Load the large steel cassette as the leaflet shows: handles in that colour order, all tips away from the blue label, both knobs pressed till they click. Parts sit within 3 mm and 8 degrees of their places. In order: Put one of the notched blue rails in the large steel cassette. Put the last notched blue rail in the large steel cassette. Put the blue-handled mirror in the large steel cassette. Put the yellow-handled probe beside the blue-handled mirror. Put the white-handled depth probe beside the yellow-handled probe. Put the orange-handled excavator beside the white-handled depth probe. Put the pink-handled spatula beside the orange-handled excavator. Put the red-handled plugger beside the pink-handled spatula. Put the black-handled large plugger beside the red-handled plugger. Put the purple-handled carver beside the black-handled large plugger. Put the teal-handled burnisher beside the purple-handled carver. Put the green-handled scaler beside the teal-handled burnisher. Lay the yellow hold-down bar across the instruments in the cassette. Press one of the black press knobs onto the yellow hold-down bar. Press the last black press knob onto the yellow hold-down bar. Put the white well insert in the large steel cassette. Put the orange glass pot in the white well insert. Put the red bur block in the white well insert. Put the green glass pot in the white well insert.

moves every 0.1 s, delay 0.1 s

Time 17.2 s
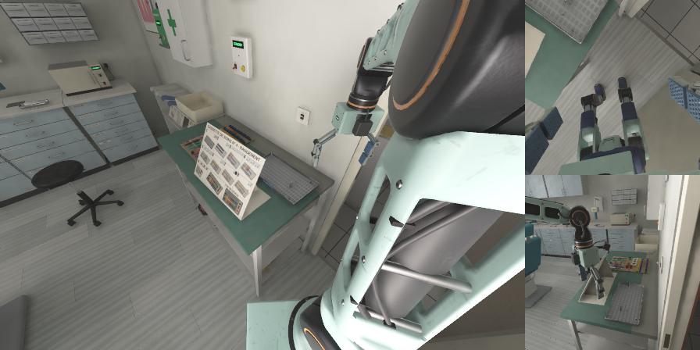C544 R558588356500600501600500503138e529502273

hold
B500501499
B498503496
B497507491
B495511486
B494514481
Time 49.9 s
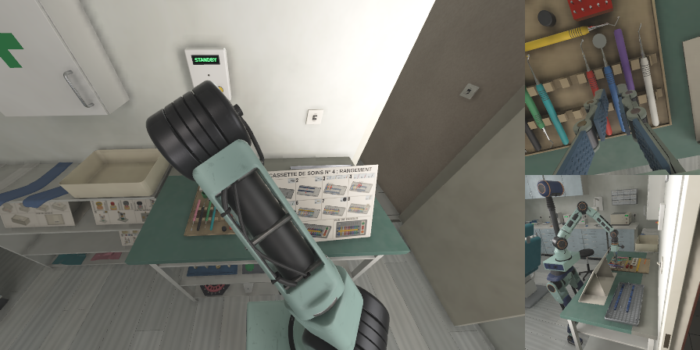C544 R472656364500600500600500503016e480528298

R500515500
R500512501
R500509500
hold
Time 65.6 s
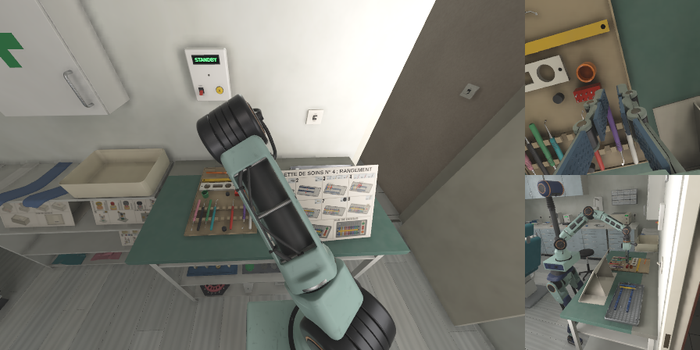C544 R480644390500600501600500504016e485532308

R505504445
R513508452e505479473
R514514464
R511519475
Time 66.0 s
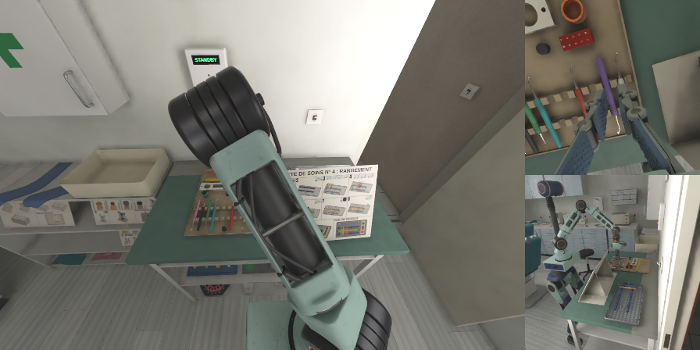C544 R483647368500600502600500504016e487522297

R506519488
R502516496
R500510499
hold
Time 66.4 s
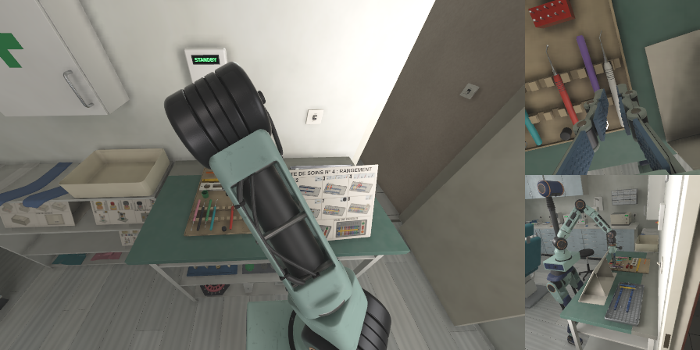C544 R485654363500600501600500504016e487523298

hold
hold
hold
R500504501
R501509501500501500500
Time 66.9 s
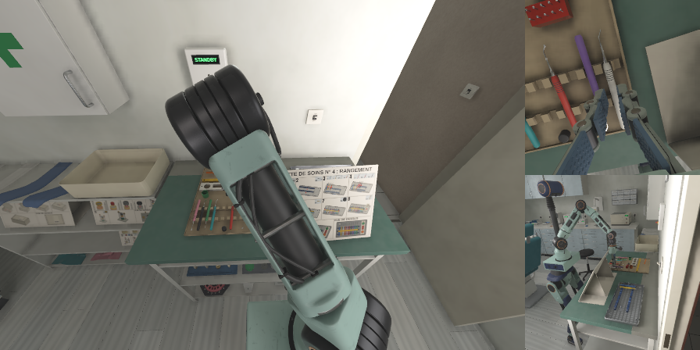C544 R485655363500600501600500504016e487524298

R501513500
R500514500
R500512500
R500508500
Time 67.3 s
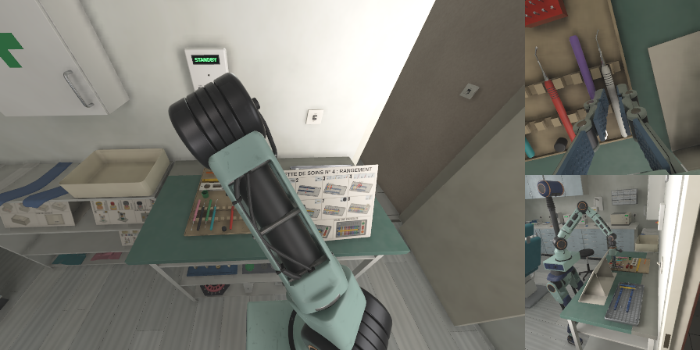C544 R485661363500600501600500503016e485527301

R500504499
hold
hold
R500500501500500500491
hold
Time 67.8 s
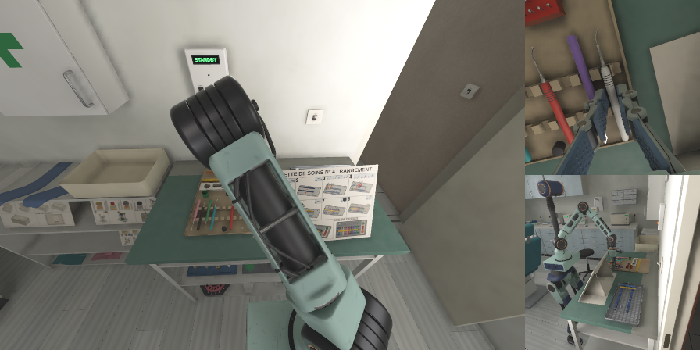C544 R485662363500600501600500503016e485527302

R500500500
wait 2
R500500500500500500497
R500500500500500500497
R500500500500500500497
R500500500500500500497
R500500500500500500497
R500500500500500500497
R500500500500500500497
R500500500500500500497
R500500500500500500497
R500499500500500500497
R500492500500500500497
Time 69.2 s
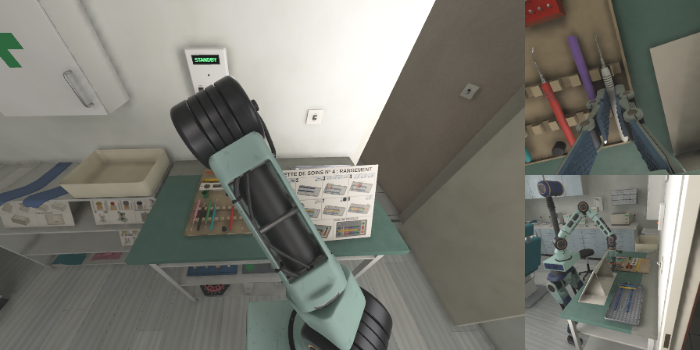C544 R485662363500600501600500503010e485527302

R500483501500500500497
R497473508500500500497
R492468518
R486474534500500500497e494508507
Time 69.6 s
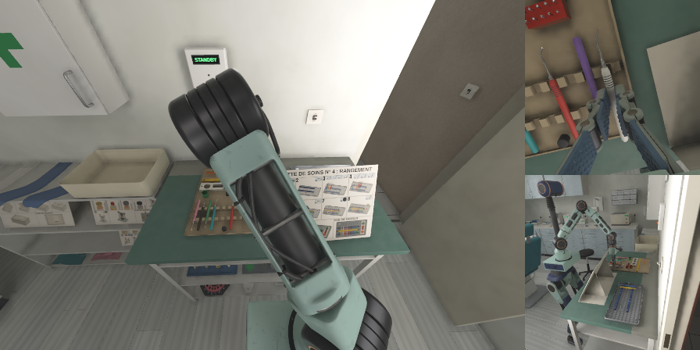C544 R484653365500600501600500503010e487524299

R483485548
R492493558
R506497561500500500500
R522499558
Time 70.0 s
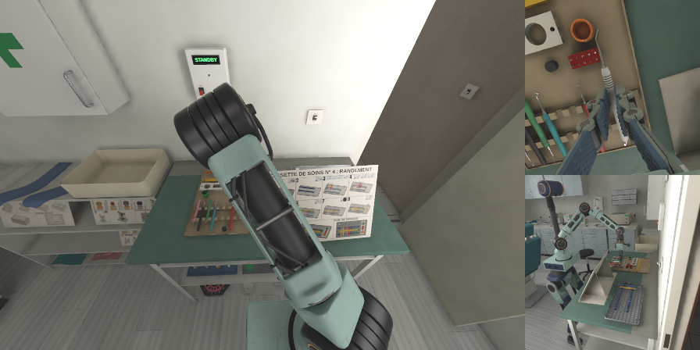C544 R480647386501600500600499503010e485535312

R534501551
R546501541e523518530
R555501531e525512523
R559501522
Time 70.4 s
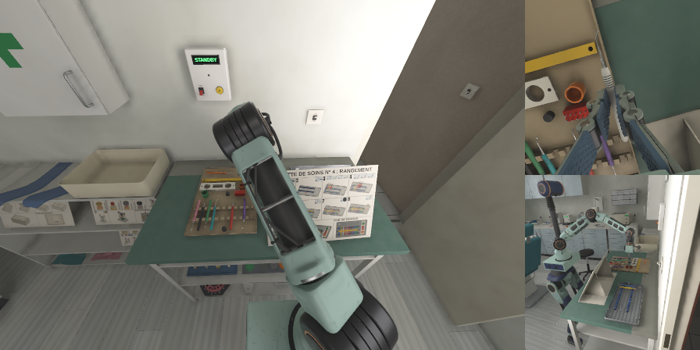C544 R496647406500600500600500503010e495544326

R561501516
R562502512
R562502510
R562502508
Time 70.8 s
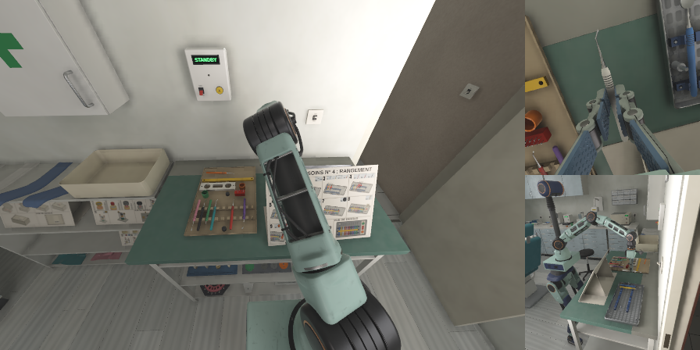C544 R519648412500600500600500503010e505546331

R562503506e529508512
R560505506e529511512
R555508506501500500497e529512511
R545511505
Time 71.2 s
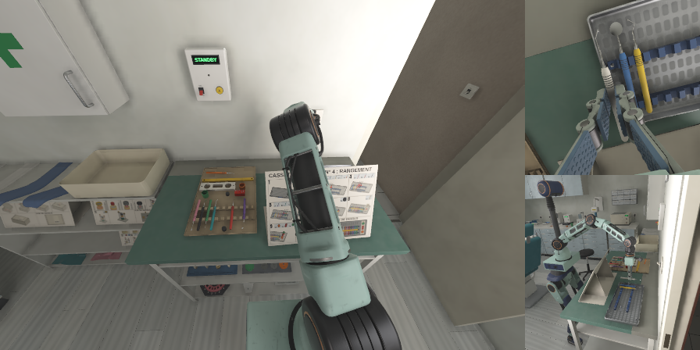C544 R546649415500600500600500503010e518549337

R534514504
R519515502500500499500
R508515501
R502509501
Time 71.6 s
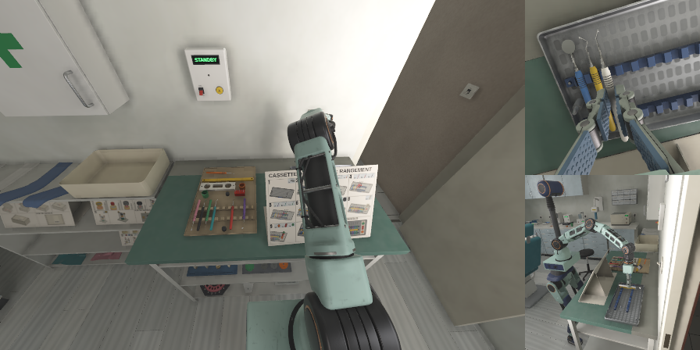C544 R561655417500600500600500503010e528556341

hold
hold
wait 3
R499500500
hold
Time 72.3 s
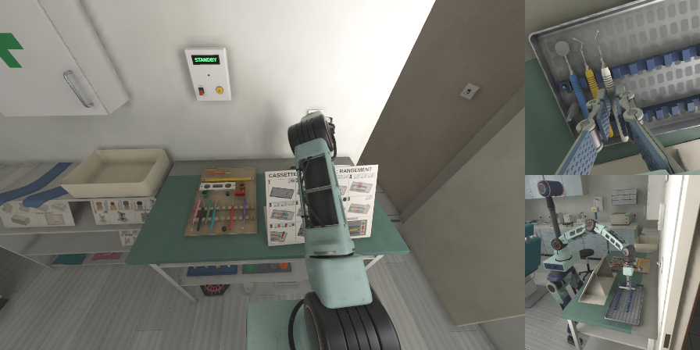C544 R562657417500600501600500503010e528556341

hold
hold
R501503500
R501506500
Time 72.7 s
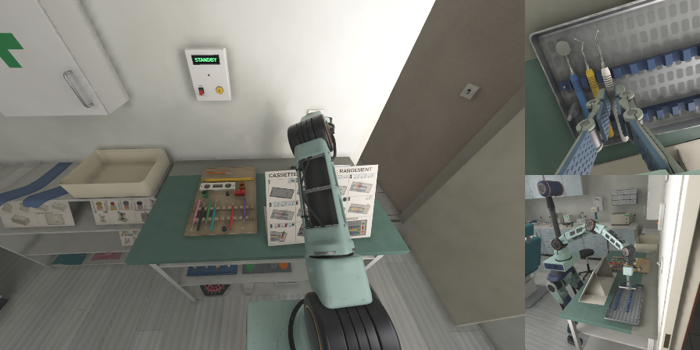C544 R562657417500600501600500503010e528556341

R501508500
R500508500
R500507500
R500505500501500500510
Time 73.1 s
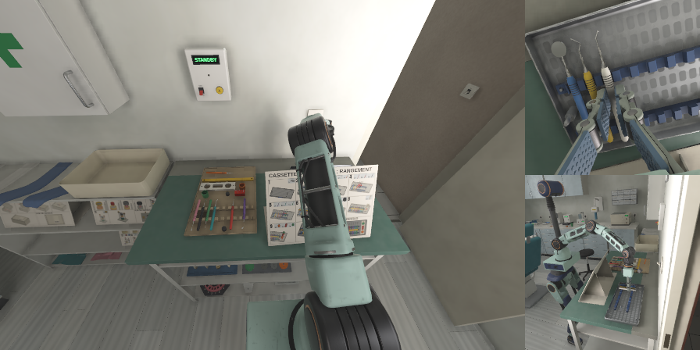C544 R562661417500600501600500503010e528558342

R500503500501500500503
hold
hold
hold
hold
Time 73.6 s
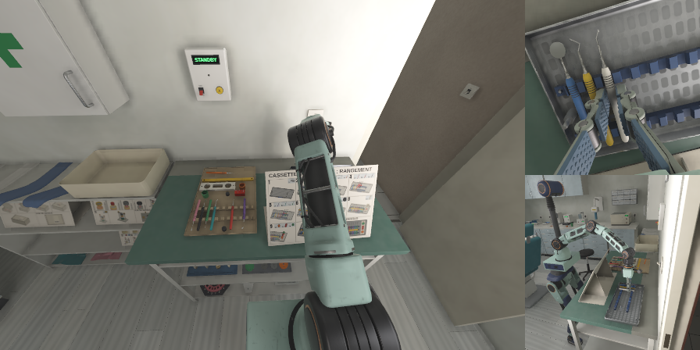C544 R562661417500600502600500503013e528558341

hold
R500492500
R498483501
R488477503500504500500
R476476506500510500500
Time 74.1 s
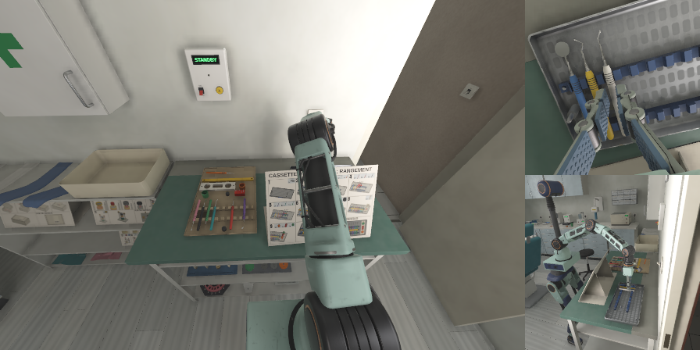C544 R560655418500600502600500501013e527555340

R466481508500520500500
R462487509501529500503
R464494509501532500500
R467497508501533501500
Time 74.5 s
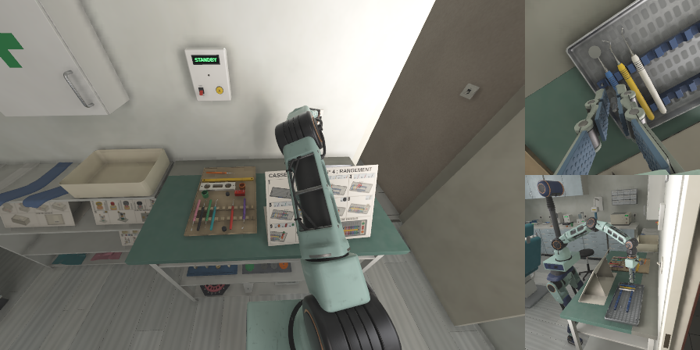C544 R545649421501600503593500464016e518554339

R468499508501534501500e480509500
R470499508501534501500e480511500
R469500508501534501500
R470501507501533501500
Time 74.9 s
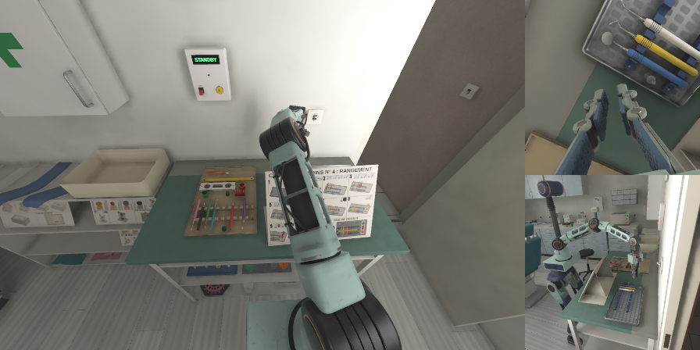C544 R531649425501600503563502423016e510559339

R470501508501533501500
R468501508501533502500
R466502509502532501500
R464504508502529501500
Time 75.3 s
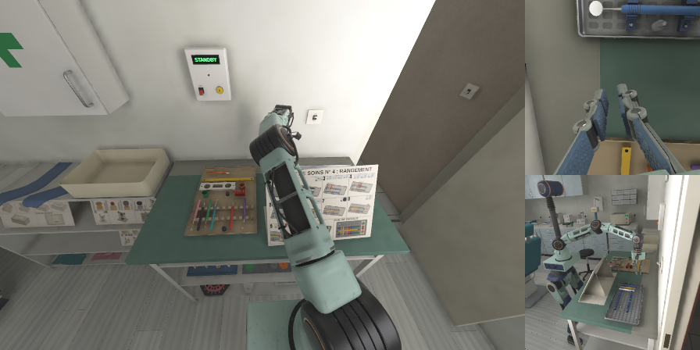C544 R517649428501600505520504402016e504564339

R465508508501522501500
R470511508501515501500
R481514506500507501500
R491513502
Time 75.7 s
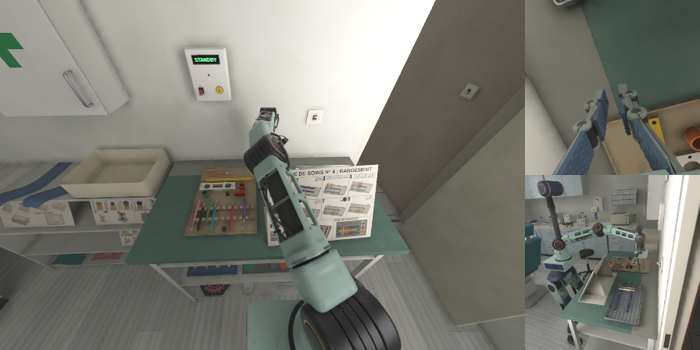C544 R505653431501600505497505400016e501569340

R498509501
hold
hold
hold
hold
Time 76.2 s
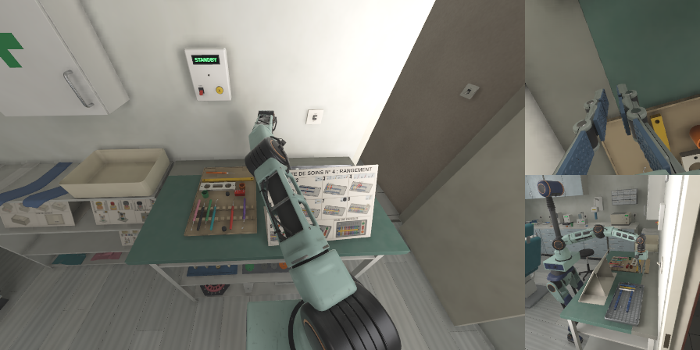C544 R504656432501600505496505400016e502572341

hold
B500503500
B500507500
B500511500
B501516500
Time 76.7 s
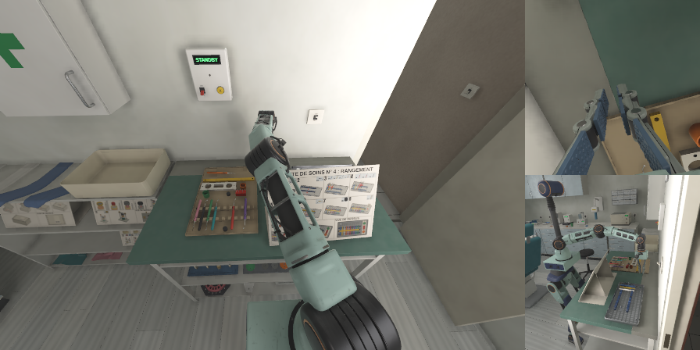C544 R504656432500600505496505400016e502572341

B501520500
B501524500
B501527500
B501530500
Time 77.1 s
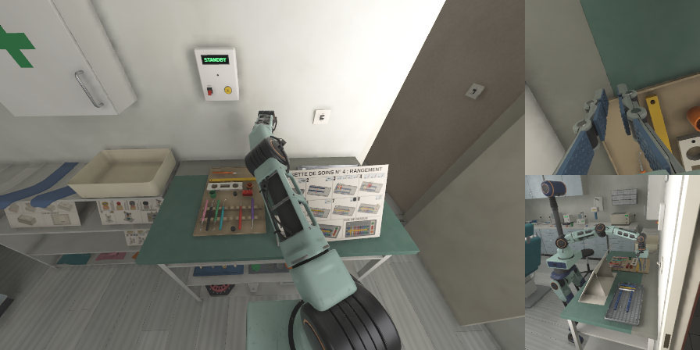C544 R504656432500600505496505400016e502572341

B501533500
B501535500
B501537500
B501538500
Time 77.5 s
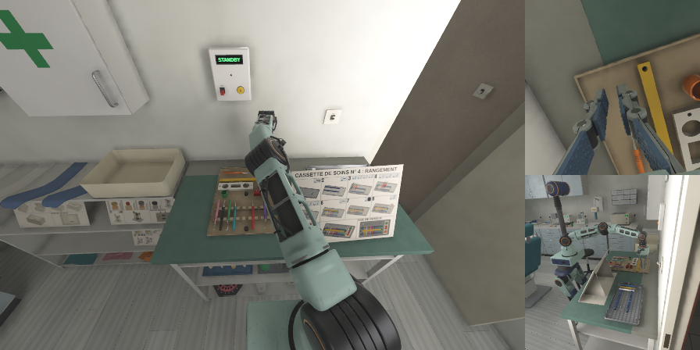C544 R504656432500600505496505400016e502572341

B501538499
B501537499
B501536500
B501536500
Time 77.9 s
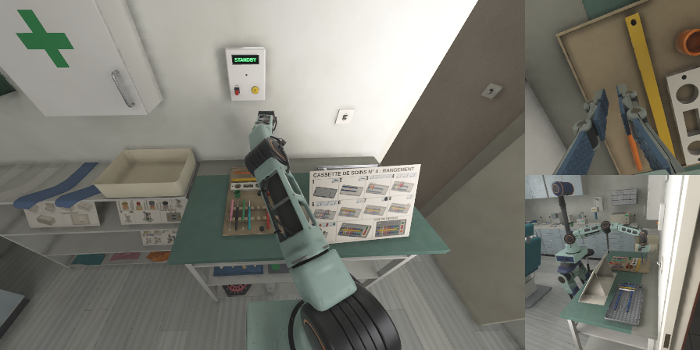C544 R504656432501600505496505400016e503572341

B501534500
B501531500
B501528500
B501524500
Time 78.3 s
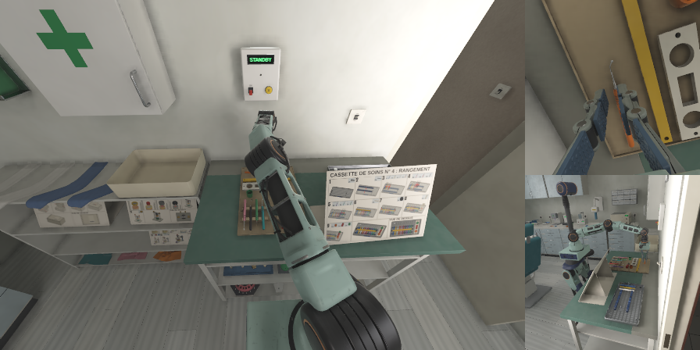C544 R504656432501600505496505400016e502572341

B500521500
B500517500
B500513500
B501508500
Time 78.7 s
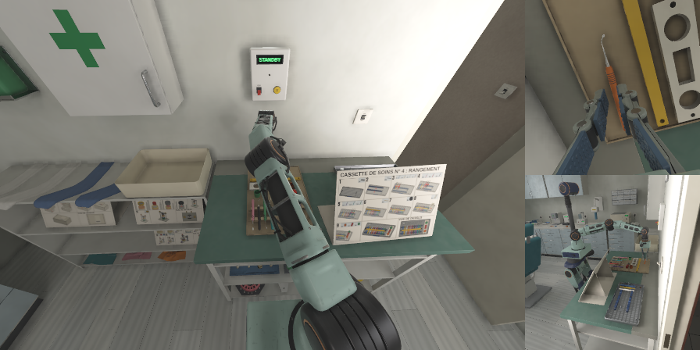C544 R504656432501600505496505400016e502572341

hold
hold
hold
hold
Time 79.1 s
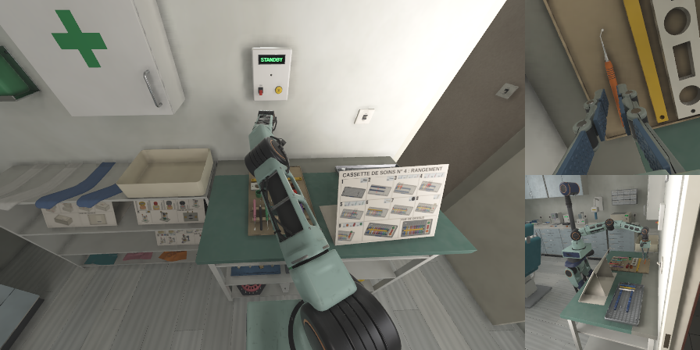C544 R504656432501600505496505400016e502572341

hold
R501505499
R501510498
R500514499
R500516500
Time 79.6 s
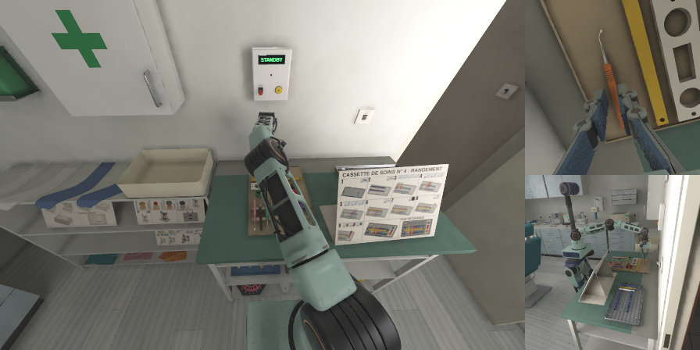C544 R504659431500600505496505400016e501573341

R501514500
R500510500
hold
hold
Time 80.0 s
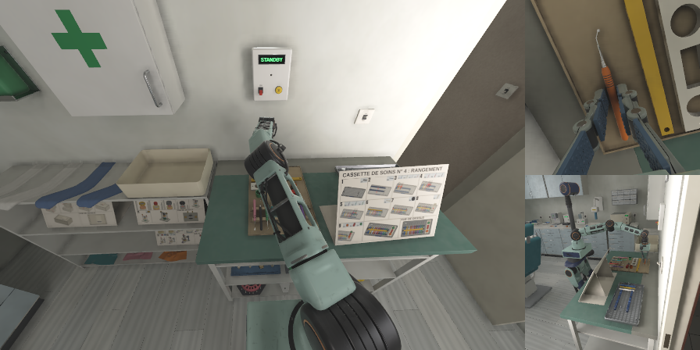C544 R504664431501600505496505400016e501576341

R500500500
R500500500500500501491
hold
hold
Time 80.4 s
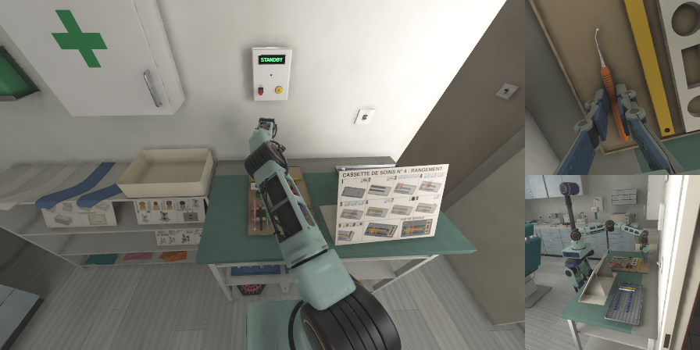C544 R504664431500600505496505400010e501575341

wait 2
R500500500500500500497
R500500500500500500497
R500500500500500500497
R500500500500500500497
R500500500500500500497
R500500500500500500497
R500500500500500500497
R500500500500500500497
R500500500500500500497
R500500500500500500497
R500500500500500500497
R501500500500500500497
R501500500500500500497
R501500500500500500497
R500500500500500500497
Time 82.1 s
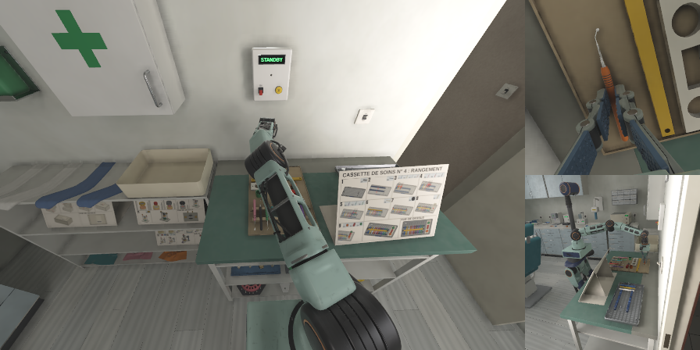C544 R505664431500600505496505400010e501575341

R500500500500500500497
R500499500
R500492500
R501483499
R505473498500496499497
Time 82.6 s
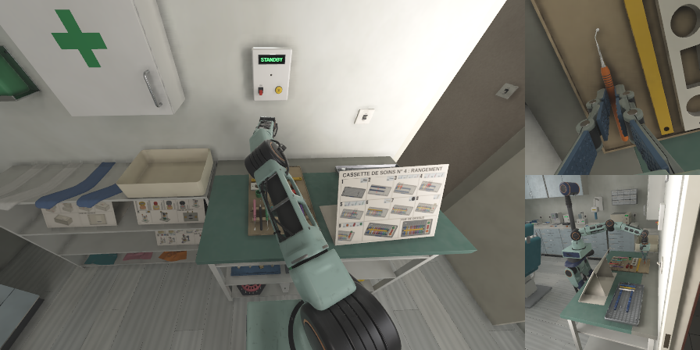C544 R505660431500600505496505400010e501573341

R510468496500489499500
R518470494499480499500
R526477491499472499500
R529485490498468499500
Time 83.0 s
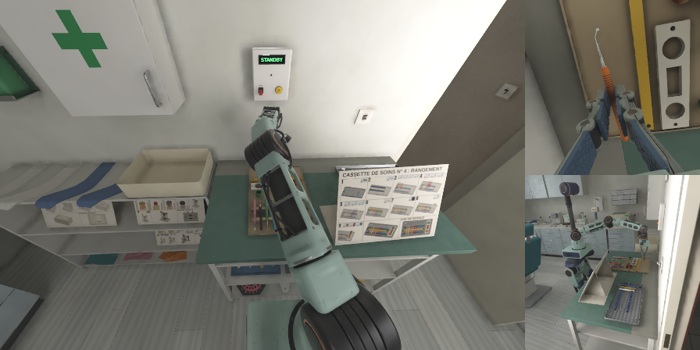C544 R512648429500600505524505403010e503563339

R528490490498467499500e509485497
R527495491499467498500
R526497491499466498500
R526498491499466499500
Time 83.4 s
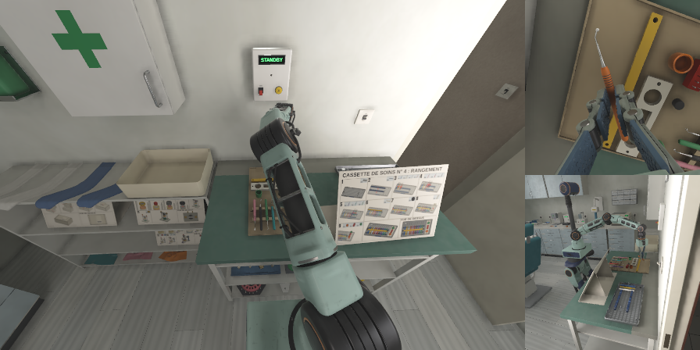C544 R524646424500600504568503426010e507556337

R527500491498466499500
R528501491498466499500
R528501490499467499500
R530501489499469500500
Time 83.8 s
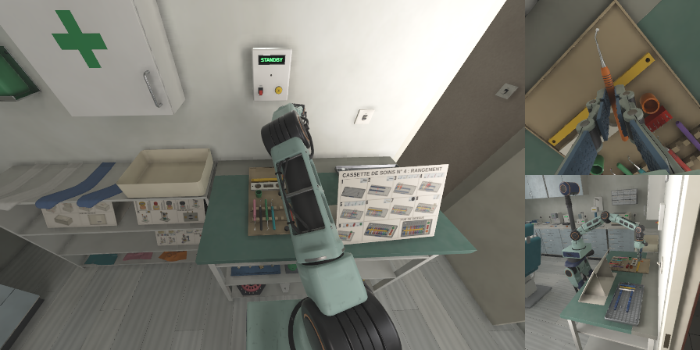C544 R536646420500600502595500468010e514551337

R531502489499472500500
R530506490499478500497
R528509491499485500500e511500501
R519512494499493499500e506504502
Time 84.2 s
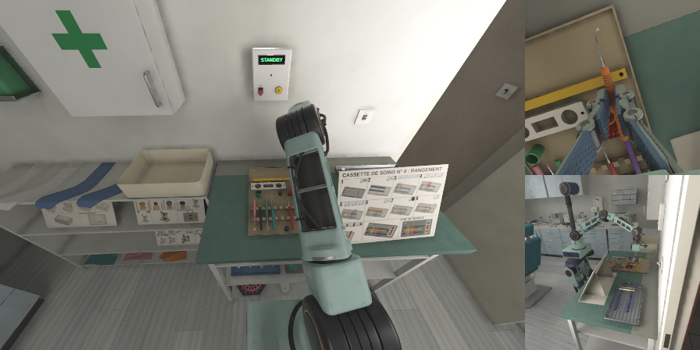C544 R549648416500600501600500501010e521549337

R509513497500498499497e503504502
R502508499e500502501
Re499501501
R500500500
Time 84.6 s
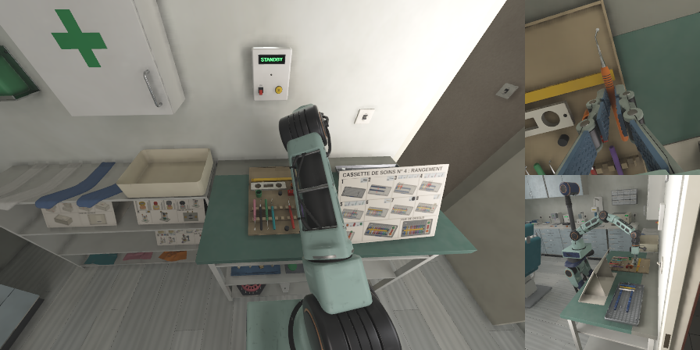C544 R551651415501600501600499503010e522550337

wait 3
B500499500
B500496500
B500492500
B500489500
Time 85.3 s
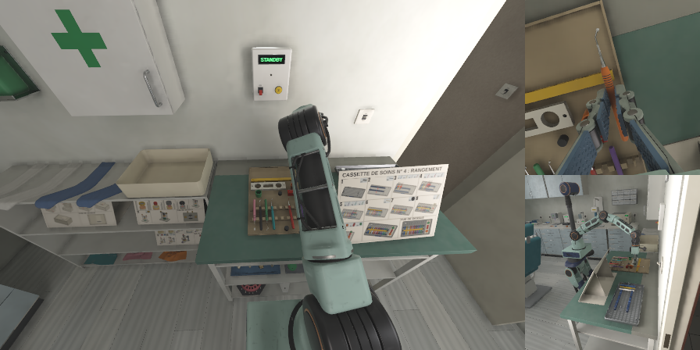C544 R551652415501600501600499503010e522550337

R500500500500500501500 B500485500
B500481500
B500478500
B500475500
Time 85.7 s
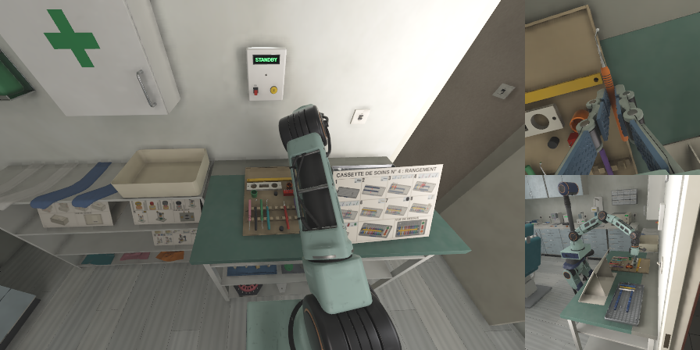C544 R551652415500600501600500503010e523550337

B500472500
B500469501
R501500500 B499467501
B499465500
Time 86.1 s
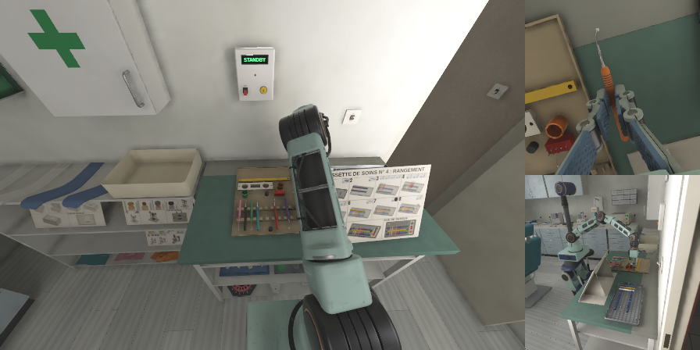C544 R551652415500600501600500503010e524550337

B500464500
B500462500
B500461500
B500461500
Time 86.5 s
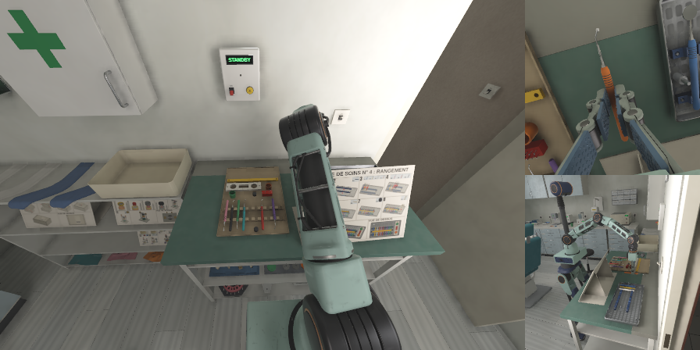C544 R551652415500600501600500503010e524550337

B500462500
B500463500
B499463501
B499464501
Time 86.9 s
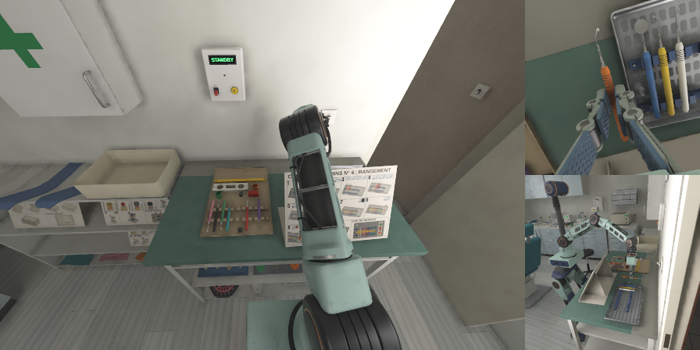C544 R551652415500600501600500503010e524550337

B500465500
B500468500
B500471500
B500473500
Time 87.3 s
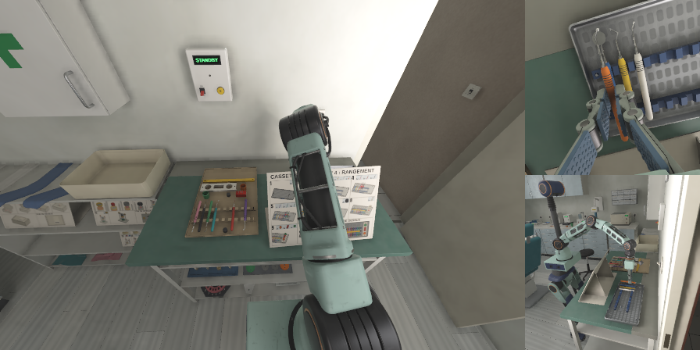C544 R551652415500600501600500503010e523550337

B500476500
B500479500
B500482500
B500486500
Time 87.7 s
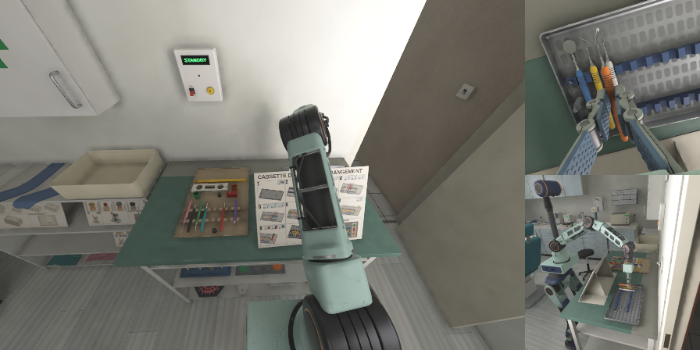C544 R551652415500600501600500503010e523550337

B500490500
B500494500
hold
hold
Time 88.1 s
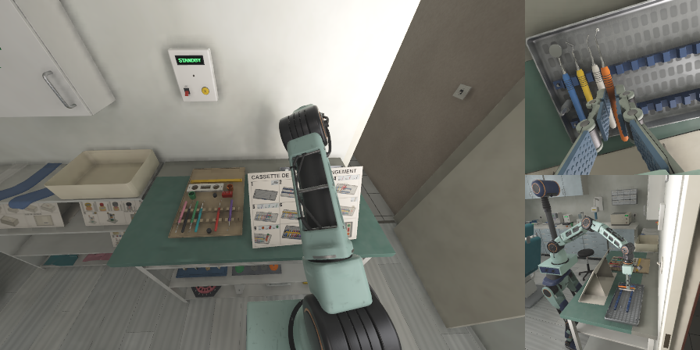C544 R551652415500600501600500503010e522550337

hold
R501504500
R502507500
R502510500
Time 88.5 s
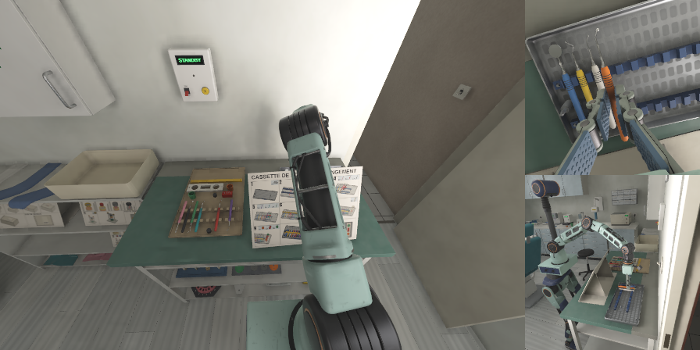C544 R551653415500600501600500503010e522551338

R501510499
R501510499501499500500
R502509500
R502509500
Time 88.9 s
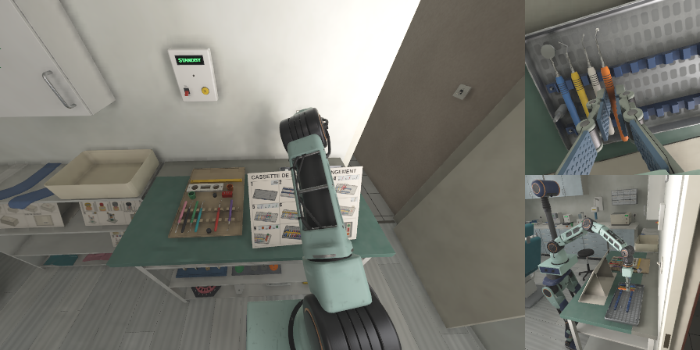C544 R552657415500600501600500504010e523552338

R501510500
R500508500
R499507500500500500510
R499504500500500500503
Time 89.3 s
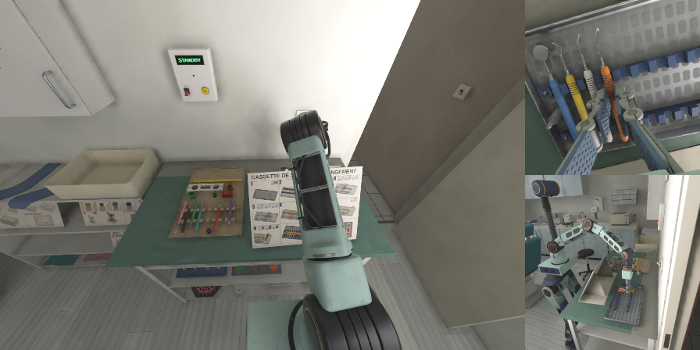C544 R552661415500600501600500504010e523554339

R500501500
hold
hold
hold
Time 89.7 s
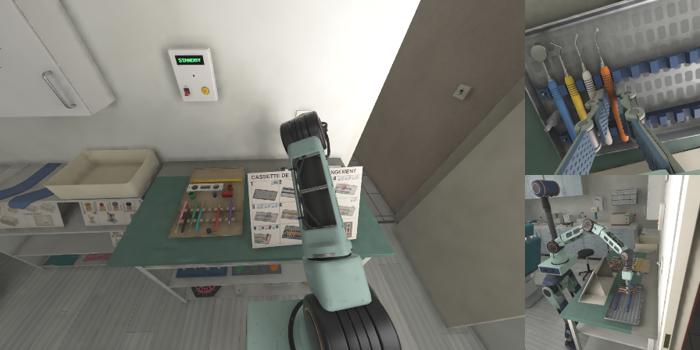C544 R552661415500600501600500504013e523554339

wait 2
R500492500
R498484499
R488477496500498500500
R475476492499494500500
